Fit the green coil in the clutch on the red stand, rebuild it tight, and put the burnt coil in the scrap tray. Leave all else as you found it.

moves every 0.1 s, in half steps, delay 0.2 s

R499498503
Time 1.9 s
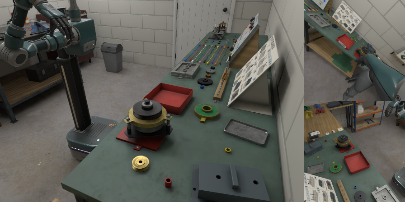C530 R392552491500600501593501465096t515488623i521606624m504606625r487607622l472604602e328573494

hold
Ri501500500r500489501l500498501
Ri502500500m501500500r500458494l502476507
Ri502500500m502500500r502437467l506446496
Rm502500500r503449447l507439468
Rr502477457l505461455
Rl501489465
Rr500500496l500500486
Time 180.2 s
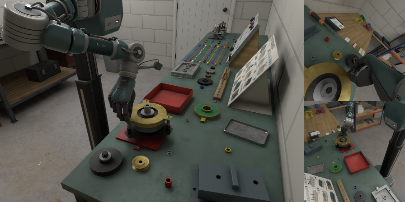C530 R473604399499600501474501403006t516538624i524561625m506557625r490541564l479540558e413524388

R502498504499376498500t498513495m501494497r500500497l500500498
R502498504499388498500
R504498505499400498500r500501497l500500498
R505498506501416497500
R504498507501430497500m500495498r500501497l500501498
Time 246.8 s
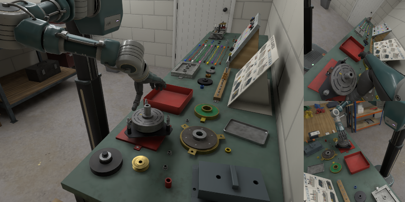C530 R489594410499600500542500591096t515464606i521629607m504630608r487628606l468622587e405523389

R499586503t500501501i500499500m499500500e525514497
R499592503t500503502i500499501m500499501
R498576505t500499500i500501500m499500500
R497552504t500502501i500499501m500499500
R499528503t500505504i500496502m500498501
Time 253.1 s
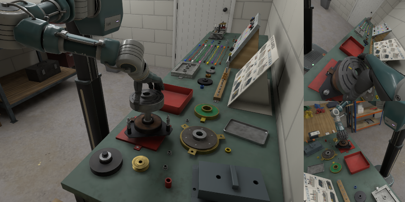C530 R489594410499600500542500591096t516485620i522619616m504618618r488616616l472611597e404523389

R538492595499518498500e527498496
R541494607499520498500e538500495
R539494608502520499500e545504496
R538496606502520499500e556502497
R538498606502520499500
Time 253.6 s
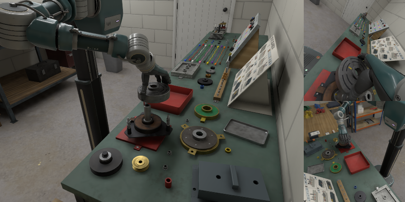C530 R496594427499600500553501585096t516485620i522618616m504618618r488616616l472611597e410523388

R541502607500522500500
R540508605502522499500t498529505i498487505m501490502
R538514606502522499500
R538520604502522499500
R538522604499522498500
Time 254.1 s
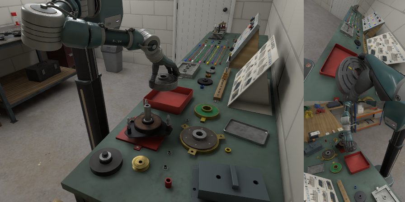C530 R507595453499600500567501574096t516485620i522619616m504618618r488616616l472611597e429525389

R537524602499522498500
R539522603502522499500
R539524601502524499500e589558554
R539524601501522497500
R539524601499522498500
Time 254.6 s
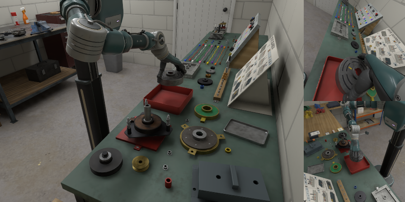C530 R517602478499600501580500561096t515485620i522619616m504618618r488616616l472611597e452537397

R540522601500522500500
R539524601500522500500
R537526598501522497500e562552590
R533534591501520497500e551548591
R527546574499518498500e532548580
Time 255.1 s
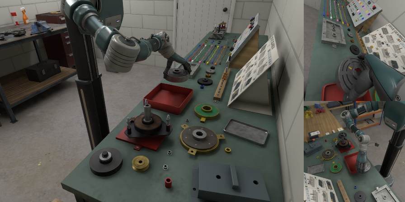C530 R527609503499600502590500544096t515485620i522619616m504619618r488616616l472611597e473552416

R517560554500516500500e515548566
R510562529500512500500e501540544
R503552512499508498500e494530523
R499532503t500529505r500494503e492518511
R496518502e495508504
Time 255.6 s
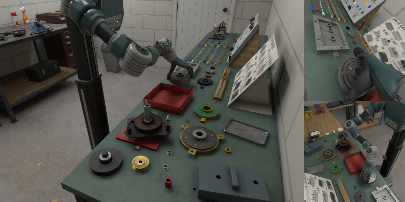C530 R534623520499600502595500530096t515485620i522619616m504618618r488616616l472611597e480564434

R498510501e496504502
R500508500i498488504r501492503e498504501
R500502500e500502500
Re502498499
hold
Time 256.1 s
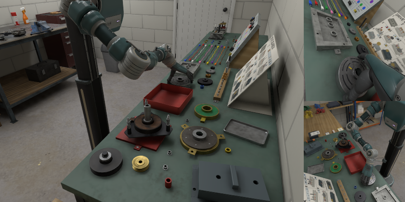C530 R534629520500600501596500528096t516485620i521619616m504618618r487615617l472611597e478568436

hold
Rt498529505
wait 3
R498496501
Rt497530505r502492503
hold
hold
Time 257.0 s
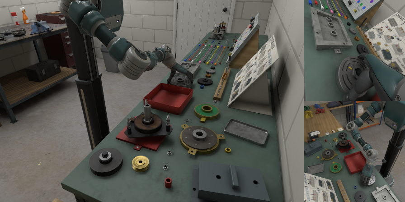C530 R534630520500600501596500528096t516485620i521618615m504618618r487615617l472611597e478568436

R498500501t498515504i499494503m501495502r501496502
Rt501500500i500500501m500499500r499500500
Rt498499500i500501499m500501499r500501499l500501499
Rt500499499i500501498m500502498r500501499l500502498
Rt500499499i500502498m500502498r500502498l500503498
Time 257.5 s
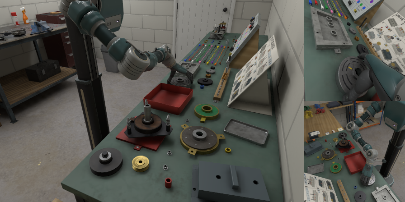C530 R534630520500600501596499528096t516483619i521620615m504619618r487616617l472611597e478568436

Rt501498499i500503498m500503498r500503498l500504497
Rt502489494i500507495m500508494r500511491l500507494
Rt497487492i500507495m500507495l499508492
Rt497490493l498506494
Rt499495496i499501500l499505495
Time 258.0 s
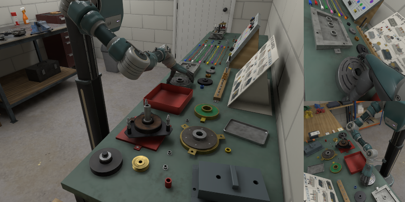C530 R534630520500600502596499528096t517475616i522625611m504626613r487624610l472616593e478568436

Rt501497497l499504495
hold
hold
hold
R499498503
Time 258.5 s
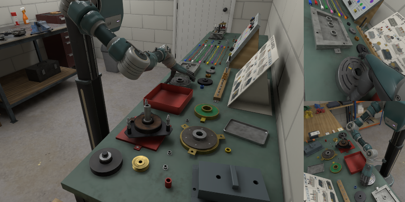C530 R534630520500600501596500528096t515466608i521628609m503628611r487628607l470623585e478568436

Rl500500501
R499494503
R499490503
R499480503
R498472501
R498472501
hold
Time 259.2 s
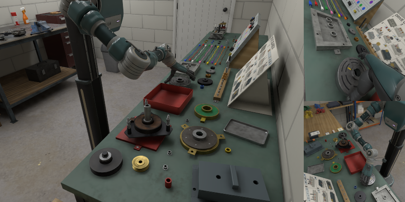C530 R534628520500600502596500528096t515466608i521628609m503628611r487628607l470623586e479567435

R499496503
hold
hold
R495486489501498502500
R487470473500496504500e499472467
R478452446498494505500e489456441
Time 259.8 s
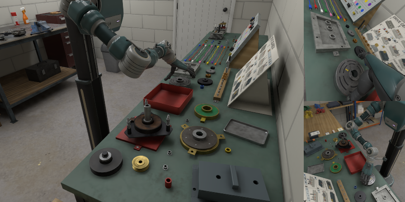C530 R534624520500600501596500528096t515466608i521628609m503628611r487628607l470623586e479566435

R469446424497492504500e475448421
R462446405497490504500e456444406
R458454396498490505500e441442402
R456458392498488505500e429438406
R456458392498488505500e421434412
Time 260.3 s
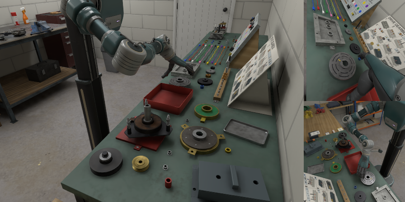C530 R528614505497600500594503534096t515466608i521628609m504628611r487628607l470623586e474556419

R456458392498488505500e414432420
R456458392498488505500e408432429
R456458392496488506500e403432438
R457458394496488506500e399436449
R457462394496488506500e396444460
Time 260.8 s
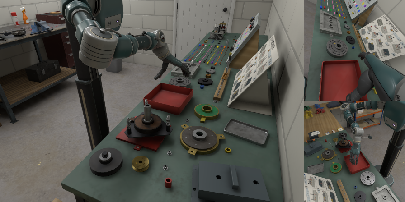C530 R517603477493600499590507543096t515466608i521628609m504628611r487628607l470623586e454540398

R456466392498488505500e392452470
R455474391498488505500e395458480
R456482388497488504500
R454492387495488504500
R455496386495488504500
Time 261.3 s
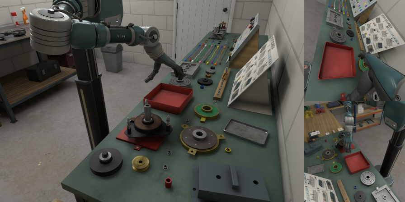C530 R506594449489599496585512552096t515466608i521628609m504628611r487628607l470623586e428526389

R454500389496488506500
R457504394496488506500
R464504413497490504500
R474504437498492501500
R485502469
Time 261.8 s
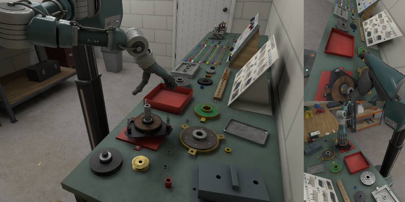C530 R494593420486599492579516560096t515466608i521628609m504628611r487628607l470623586e407523389

hold
R499500503
hold
hold
Ri500499501
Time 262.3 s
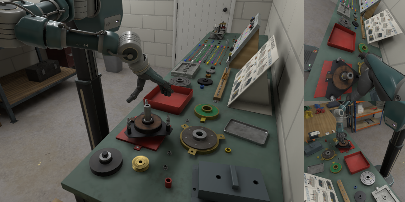C530 R491594412486599491576517563096t515466608i521628609m504628611r487628607l470623586e403522390

Rt500504504i500494505m500497502r500499501
Rt502511510i500487511m500490508r500494506l500497503
Rt501517512i501484511m500487510r500491508l501491509
Rt501517510i500484509m500486510r500482513l501488511
Rt501512506m500487508l502485512
Rt500506503m500491505
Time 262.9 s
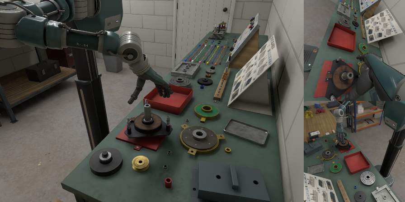C530 R491594411485599491576517562096t516476617i521617619m504620618r487623612l470620590e403522390

Rt499503501i500501500r500495502
Rt498501500l500497502
R500518504l500497502
R502556504
R500586504l500499501
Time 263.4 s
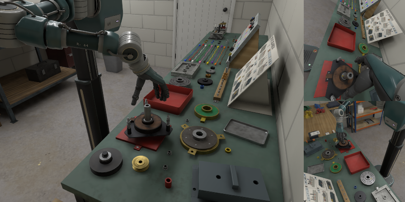C530 R491594411485599491576517562096t516488623i521605624m504607626r487608621l472605602e403522390

R500592504l500501500e530518497
R499574503l500502499
R499550503
R495528503
hold
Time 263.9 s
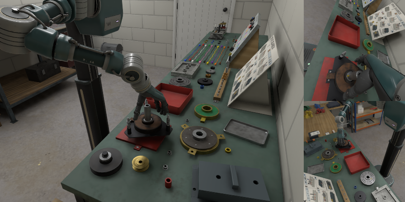C530 R491612412485599491576517562096t515488623i521606624m504607626r487607622l472604603e408526389

hold
R501498502
Rt500510502i500492502m500494500r500495500l500497502
hold
Rt500509501i500496501r500495500l500497502
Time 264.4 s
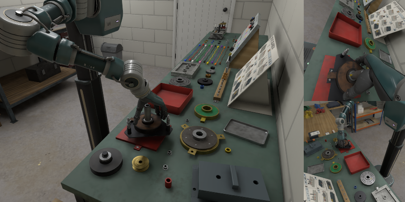C530 R491616412485599491576517563096t515488623i521606624m504607626r487607622l472605602e409527389

Rt500505500i500500501m500502500r500495500l500496502
Rt500503500r500495500
Rt500504500r500495500l500497501
Rt500504500i500501500r500495500
Rt500504500r500495500l500501500
